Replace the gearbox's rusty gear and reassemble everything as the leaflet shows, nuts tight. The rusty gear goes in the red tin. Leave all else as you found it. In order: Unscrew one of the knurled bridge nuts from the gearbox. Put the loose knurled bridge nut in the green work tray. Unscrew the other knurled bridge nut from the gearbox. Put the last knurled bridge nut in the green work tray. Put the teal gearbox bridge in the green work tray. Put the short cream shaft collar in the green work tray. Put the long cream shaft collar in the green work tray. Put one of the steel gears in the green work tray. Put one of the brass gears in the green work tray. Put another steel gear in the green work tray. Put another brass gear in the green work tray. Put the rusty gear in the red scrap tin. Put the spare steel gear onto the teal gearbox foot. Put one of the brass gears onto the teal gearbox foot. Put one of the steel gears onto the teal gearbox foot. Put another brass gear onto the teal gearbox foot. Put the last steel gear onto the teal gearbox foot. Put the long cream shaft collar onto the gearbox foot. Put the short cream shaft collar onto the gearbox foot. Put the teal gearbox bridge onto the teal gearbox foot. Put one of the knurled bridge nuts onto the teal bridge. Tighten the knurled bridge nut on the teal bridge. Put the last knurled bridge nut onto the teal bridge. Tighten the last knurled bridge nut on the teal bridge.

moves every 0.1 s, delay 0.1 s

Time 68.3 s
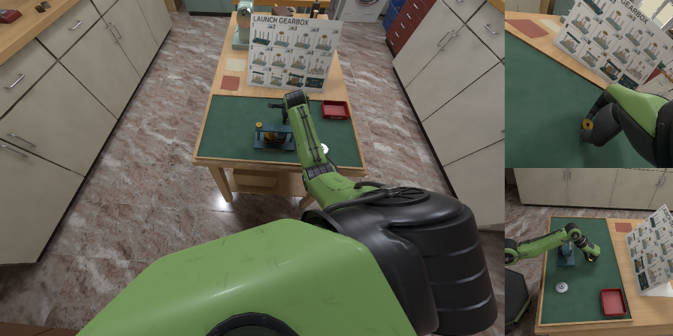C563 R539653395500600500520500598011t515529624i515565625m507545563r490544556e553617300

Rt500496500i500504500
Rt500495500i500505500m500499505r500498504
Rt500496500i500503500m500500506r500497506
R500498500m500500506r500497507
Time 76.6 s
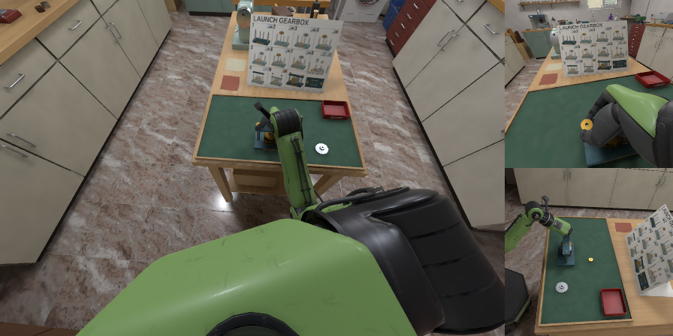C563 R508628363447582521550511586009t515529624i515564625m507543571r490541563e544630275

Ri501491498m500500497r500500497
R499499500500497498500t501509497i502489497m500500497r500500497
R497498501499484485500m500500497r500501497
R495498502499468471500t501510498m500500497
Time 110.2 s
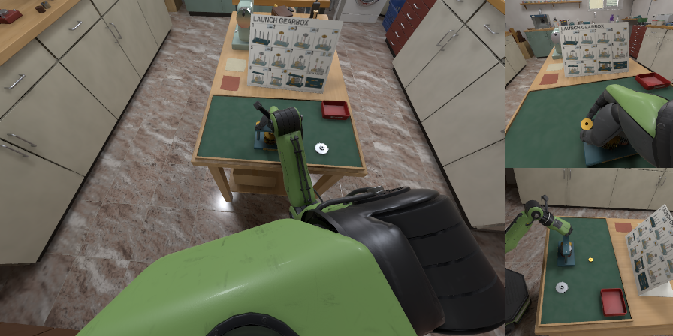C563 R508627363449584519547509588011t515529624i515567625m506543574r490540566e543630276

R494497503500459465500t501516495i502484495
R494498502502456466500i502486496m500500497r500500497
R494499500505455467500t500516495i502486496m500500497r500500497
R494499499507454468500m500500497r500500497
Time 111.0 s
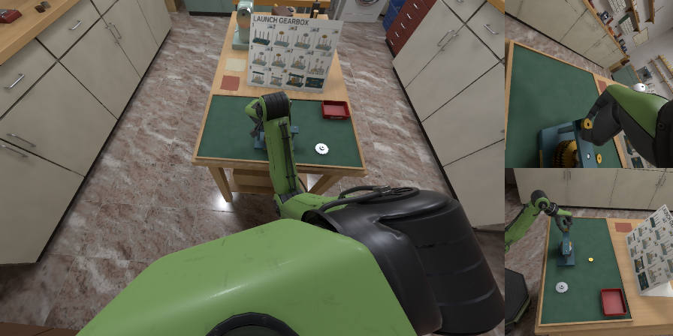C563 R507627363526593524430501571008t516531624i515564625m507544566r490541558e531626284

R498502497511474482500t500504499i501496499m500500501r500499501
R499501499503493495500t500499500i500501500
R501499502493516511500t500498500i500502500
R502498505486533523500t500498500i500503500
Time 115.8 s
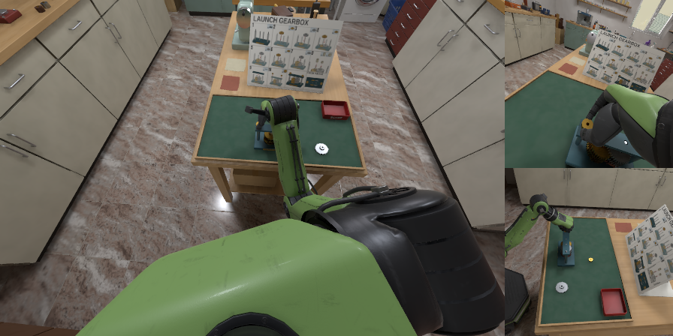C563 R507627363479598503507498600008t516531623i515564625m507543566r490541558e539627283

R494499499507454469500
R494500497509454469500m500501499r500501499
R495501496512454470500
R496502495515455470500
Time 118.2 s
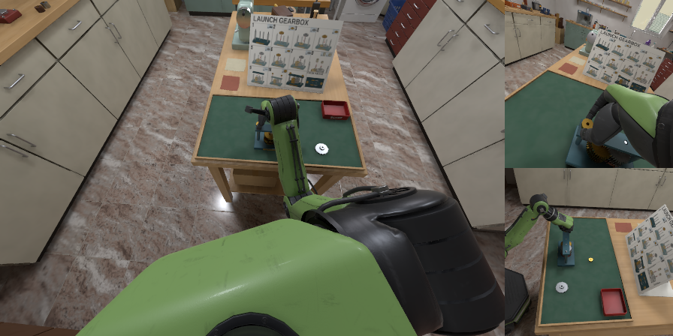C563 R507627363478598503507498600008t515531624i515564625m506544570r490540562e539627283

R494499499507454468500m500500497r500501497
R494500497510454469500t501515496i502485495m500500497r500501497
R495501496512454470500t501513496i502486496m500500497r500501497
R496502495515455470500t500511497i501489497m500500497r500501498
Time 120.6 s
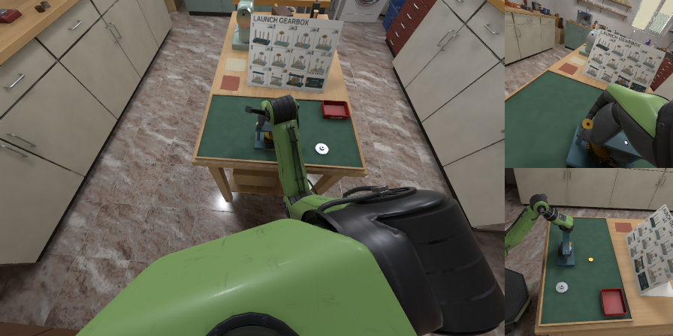C563 R507627363478598503507498600008t516531624i515564625m507543570r490540562e539627283

R495499498507454468500t499511497i502489497m500500497r500501497
R495501497510454469500t499513496i502487496m500500497r500501497
R495501496512454470500t499514495i503485495m500500497r500501497
R496502495515455470500t499515495m500500497r500501498
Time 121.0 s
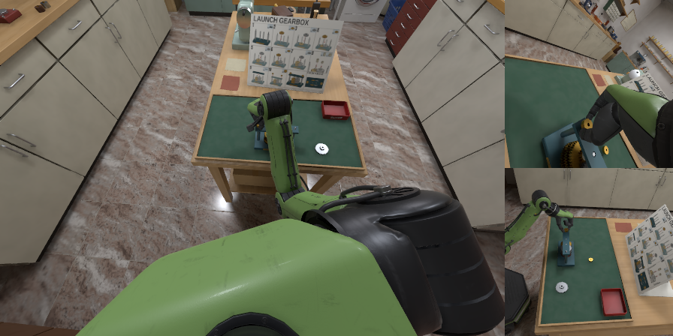C563 R507627363519597515443498582008t517531624i515564625m507544566r490541558e532626285

R497503495516459472500t499511497i502488497
R499501497511474482500t500504499i500497499m500500501r500500501
R500501500503492494500t500499500i499501500m500500502
R501499503494512509500t500498500i500503500
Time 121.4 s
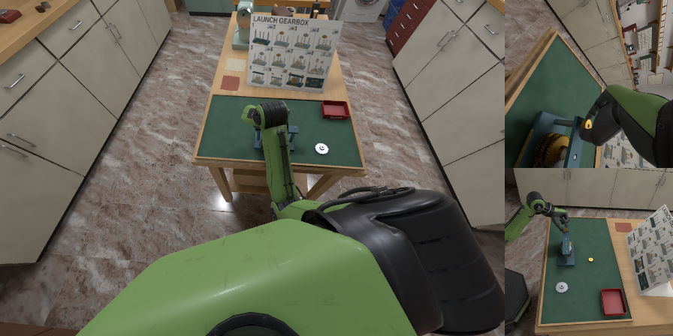C563 R506627363534582545413510548009t517530624i516564625m507544565r490542557e529628279

R501498504488527519500t499497500i500504500
R502498505487535524500t499497500
R503498504488537525500t500497500m500500501r500499501
R504498503490537524500t499497500m500500504r500499504
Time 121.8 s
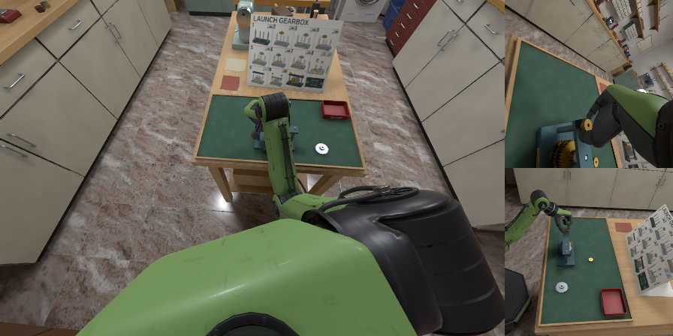C563 R507627363523595520436499577014t517527624i516568625m507544566r490542558e531626283

R504499502491537525500t498504500i499498500m500500508r500499508
R504500501493538526500i499497500r500499507
R504500500495535524500
R503500500497522515500i500496500
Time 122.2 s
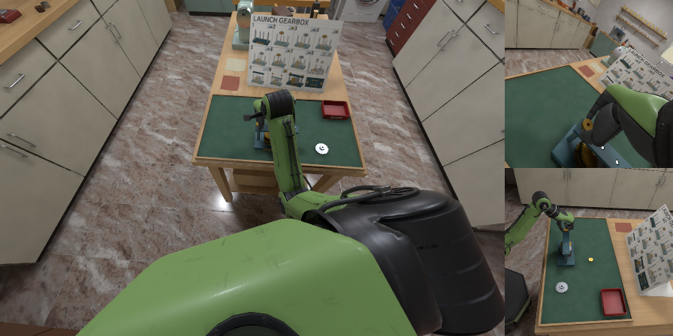C563 R507627363492600502487497599011t515529624i515567625m507543573r490540566e535626286

Rt501502500i501498500
Rt501509498i501492498m500500498r500501498
Rt502515495i502486495m500500497r500500497
Rt502516495i502486496m500500497r500500497
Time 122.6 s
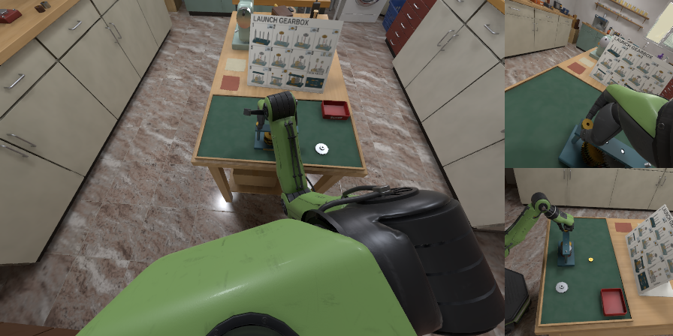C563 R507627363484599502500498600009t515531624i515565625m507544573r490541565e537626285

Rt502516495i502485496m500500497r500500497
R500500500501499499500m500500497r500500497
R499499500501493495500m500500497r500500497
R498498500501487491500m500500497r500501497
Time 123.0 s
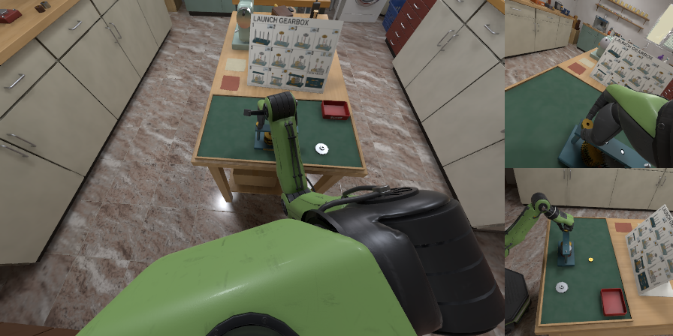C563 R507627363485599503498497600008t515531624i515564625m507544569r490540561e537626285

R497498500502480486500
R497497500504476484500m500500497r500501497
R497497499504479486500
R498498499502487491500
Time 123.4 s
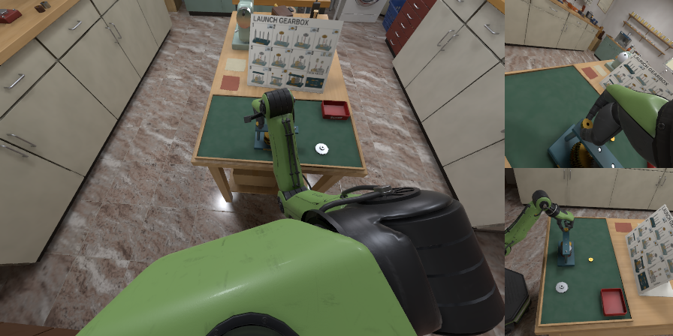C563 R507626363504600505468496595008t515531624i515564625m507544565r490542557e534625286

R500499500499502501500m499501498r500501499
R502500501497514510500
R502500501498513509500
R501500500499506504500
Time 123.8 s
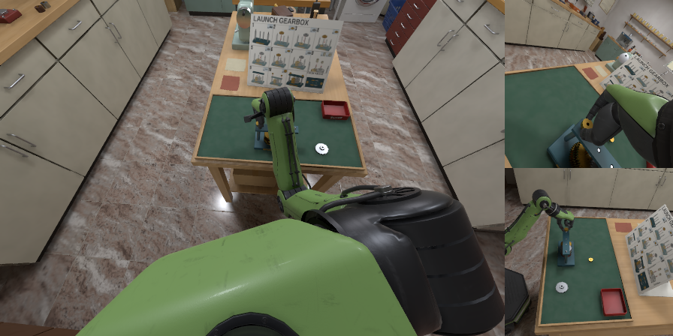C563 R507626363501600504474497596008t515531624i515564625m506545563r490543556e534625287

hold
hold
R500496501498500499500t500515496
R500493503497501499500t500513496i502488496
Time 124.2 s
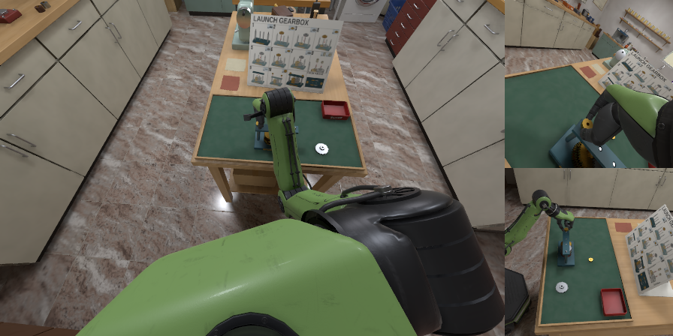C563 R507626363499600503476497597008t515531624i515564625m506545563r490543556e534625287

R503491515498503499500t500512497i502489497
R507492530499506500500t501511497i502490497
R511496550500509500500t501510497
R515502562500510500500i501491497
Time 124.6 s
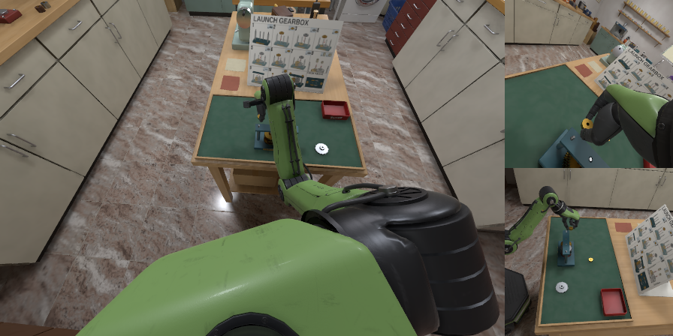C563 R509623372500600500482500598009t515531624i516564625m506545563r490543556e534621294

R515512562500509500500
R513525551501507500500t501509498
R508545530
R504559510501500500500
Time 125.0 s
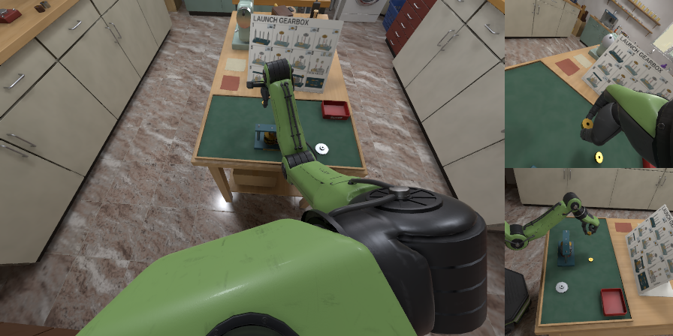C563 R514630395500600499494501600009t515531624i515565625m506545563r490543556e536612308

R502556500i501492498
R501542499501499500500
R500527499
R500516499501499500500t500507498i501494499
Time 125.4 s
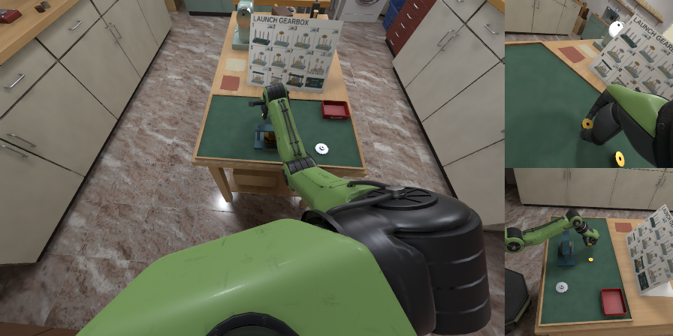C563 R514651397500600499493501600009t515531624i515565625m506545563r490543556e537615304

Rt500502499i500498499
R500502499t500499500i500501500
Rt500498500i500502500
Rt500497500i500503500
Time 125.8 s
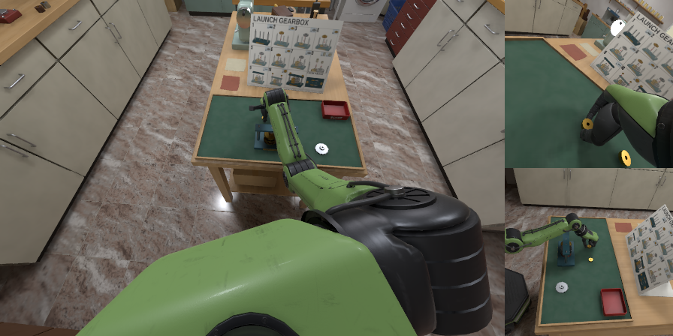C563 R514653397500600500492500600011t515530624i515566625m506545563r490543556e538616303

Rt500496500i500504500
Rt500493500m500499505r500498504
Rt500495500m500498507r500499505
R500499500m500499507r500499505
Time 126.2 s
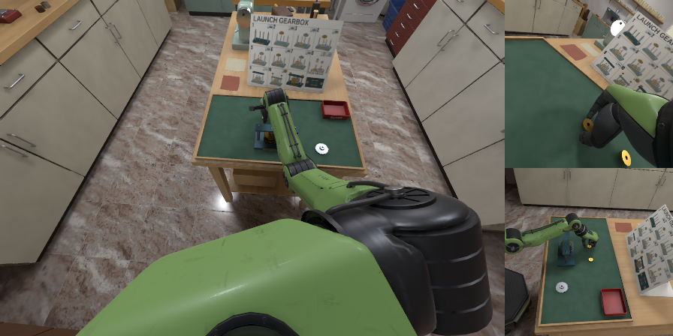C563 R514653396500600500492500600018t515524624i515570625m506544566r490541558e538616303

R500493500m500500503r500499506
R500486500t500495500i500504500m500500502
R500478500500501500500t500493500i500507500m500500502
R500474500m500500502r500500501
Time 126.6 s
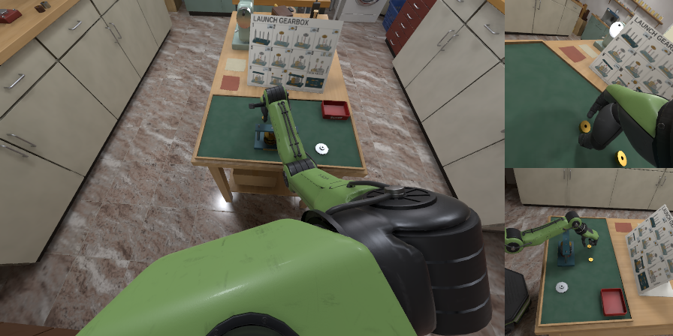C563 R514650396500600500492500600023t515520624i515573625m506543571r490540565e538616303

R500482500m500501503r500500501
R500493500
hold
hold
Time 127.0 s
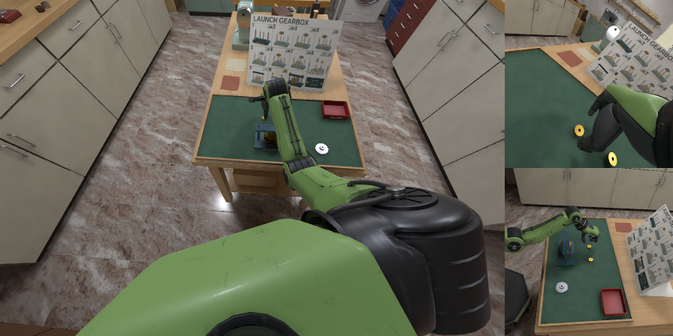C563 R514643396500600500493500600030t515516624i515578625m506544574r490540566e538615305

hold
Rt500497501i501504501m500500504
Rt500489502i503513502m499505523
Rt500480500i505520500m499524542
Rt501477498i506519499m500548542
Rt501483497i506514497m501550525
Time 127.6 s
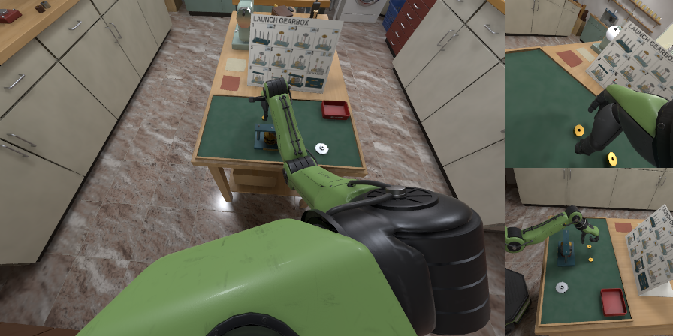C563 R514643396500600500493500600051t514504626i518592627m505550601r490540566e538615305

Ri504507498m501535506
Rm501519500
hold
hold
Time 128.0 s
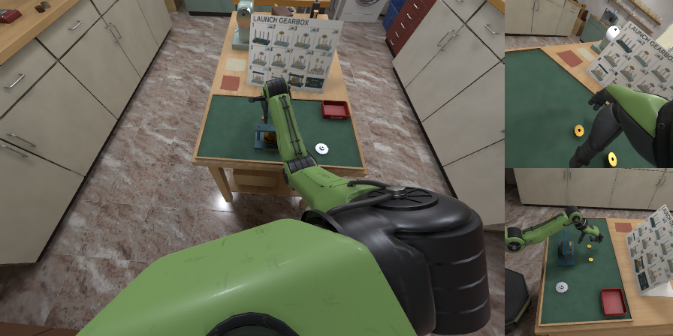C563 R514643396500600500493500600096t515488623i524605624m506603625r490540566e538615305

hold
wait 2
R500485500t500512501i500489501m500492500
R500469500500501500500t500517501i500483501m500487500
R501455496500502500500t500515501i500485501m500487501
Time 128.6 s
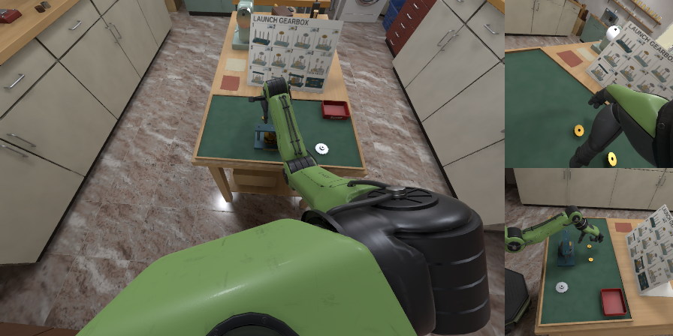C563 R514641396500600500493500600096t515491624i524602625m506604625r490540566e538614305

R503453488500502500500t499513500i500487500m500487500
R508466469500503500500t499513500i500488500m500488500
R514483451499504500500t500505500i500495500m500488500
R517496439499505500500t500504500i500496500m500495500
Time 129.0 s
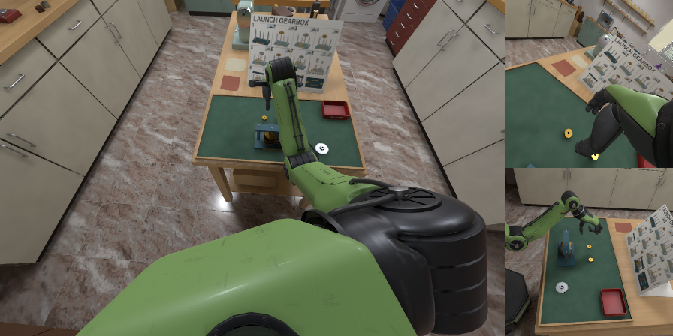C563 R516624390500600501496499600058t515511624i524582625m506586625r490540566e539613306

R517499439499505500500t500503500m500495500
R514501450499504500500i500497500m500499500r500500499
R509501465499503500500i500499500m500498500r501500500
R505502482t500502500i500498500m500498500r500500499
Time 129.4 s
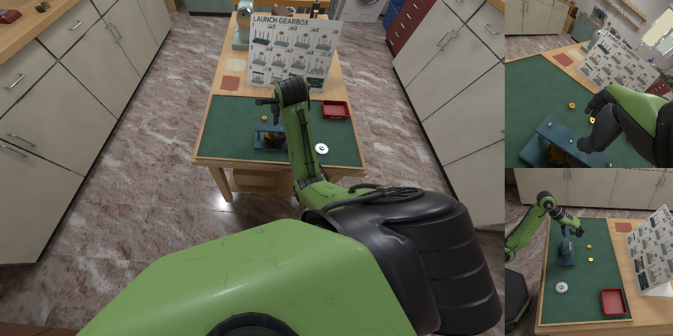C563 R523622367500600501503499600048t515515624i524578625m506579625r490540566e547623293

R501501494t500501500i500501500m500499500r500500501
Ri500501500
Rt500499500i500501500
hold
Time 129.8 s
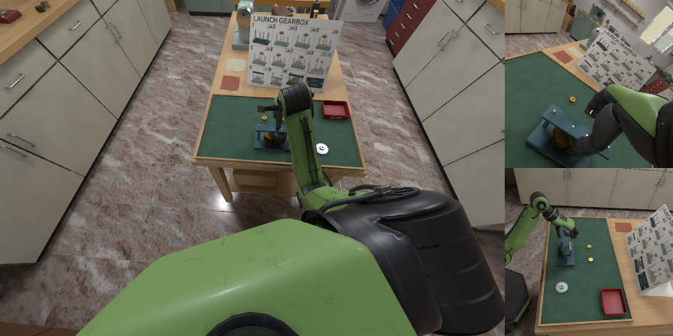C563 R524623362500600500504500600046t515516624i524578625m506578625r490540566e549624290

hold
hold
R501513499
R501524498500499500500
R501523498
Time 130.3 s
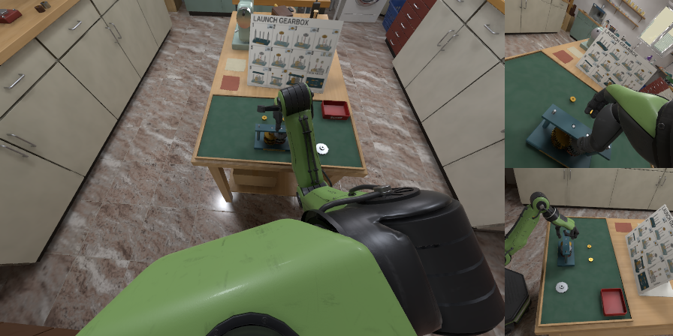C563 R524625362500600500504500600047t515516624i524578625m506578625r490540566e549624289

R500515499500499500500t500504500i500496500m500496500
Rt500505500i500495500m500495500
R500503500t500505500i500495500m500495500
Rt500504500i500495500m500495500
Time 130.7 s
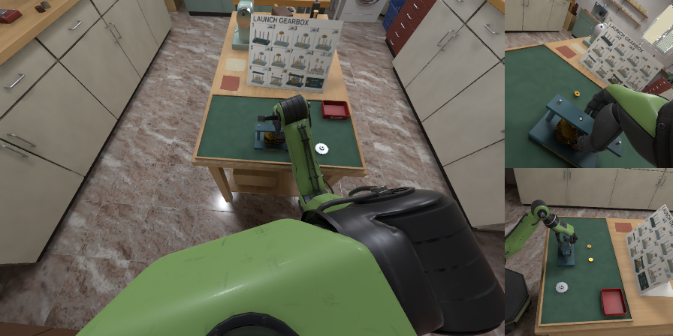C563 R525632362500600500503500600041t515518624i524574625m506574625r490540566e550626284

Rt500504500i500495500m500495500
Rt500504500i499500500m500499500
Rt500504500i500501500
Rt500504500
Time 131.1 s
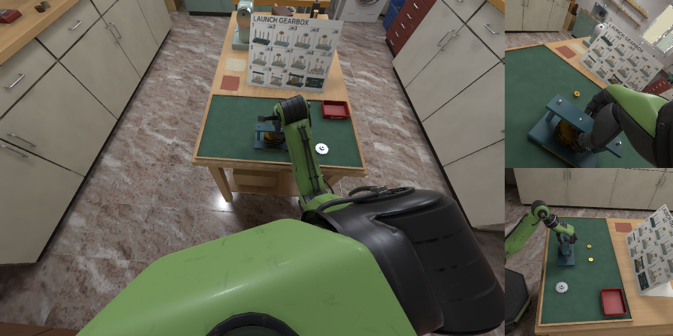C563 R525632362500600500503500600033t515523624i524571626m506571626r490540566e550626284

Rt500503499i500497499m500497499r500500499
Rt501512497i499492498m500492497r500500497
Rt502520494i499488497m500487496
Rt502523493i499488497m499487496r500500497
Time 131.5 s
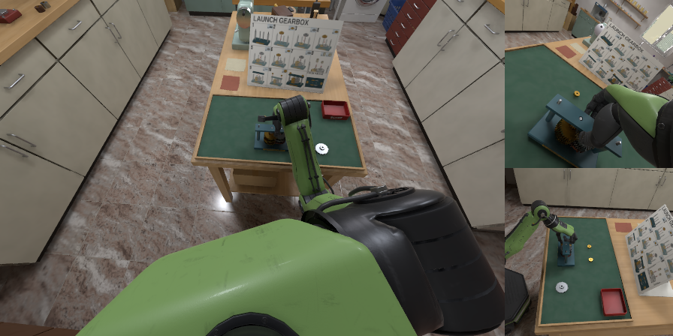C563 R525632362500600500503500600030t515526624i524571625m507570625r490540564e550626284

R500496499r500500497
R500492499i498488498r500500497
R500490500r500500497
R500491500500501500500r500500497
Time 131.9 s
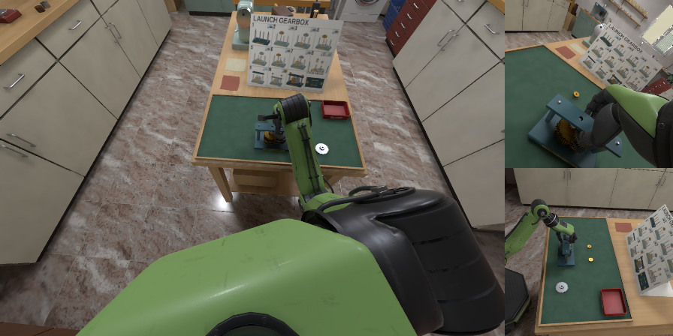C563 R525630362500600500503500600029t515526624i524570625m506570625r490540561e550626284

R500491500
R500490502r500501498
R500489512500501500500
R502489526500503500500
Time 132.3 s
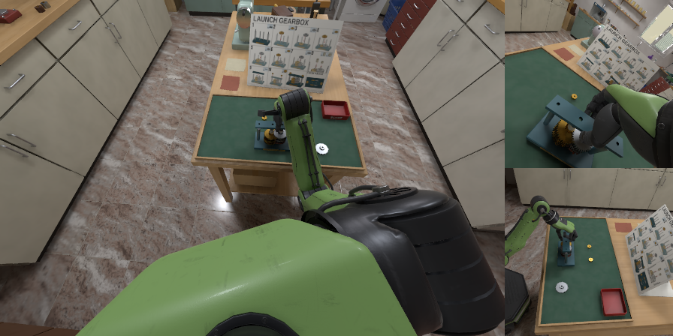C563 R525626363500600500504500600029t515526624i523570626m506569625r490541558e550625287

R503493546500504500500r500501499
R505499561500504500500
R506508564
R505518556r500501499
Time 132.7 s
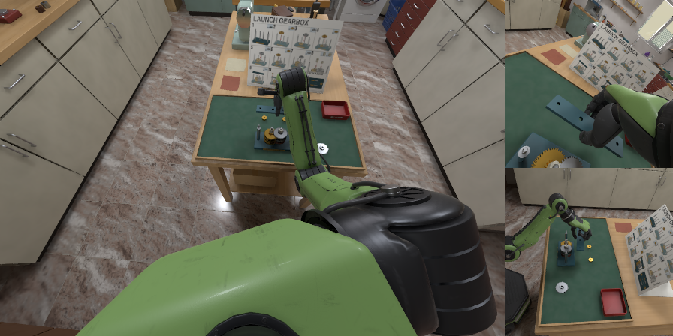C563 R526625383500600499509501600029t515526624i523570626m506569625r490542557e547618300

R504538534
R502554514501499500500
R502553502501498500500
R501539499502498500500
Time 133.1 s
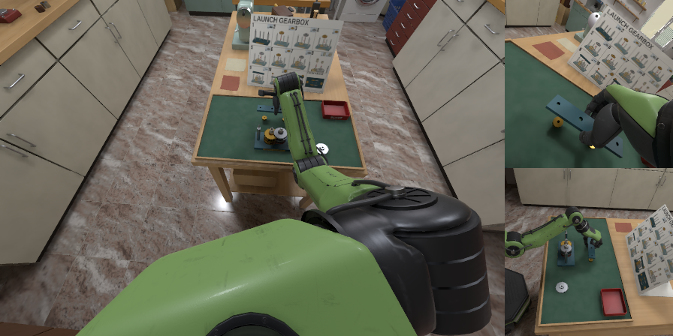C563 R527642396500600498508502600029t515526624i523570626m506569625r490543556e545614305

R500525499
R500515499501499500500t501517495i499491498m500491497
R500507499t500506499i500497499m500497499
R500503499500500500500t500499500i500501500m500501500
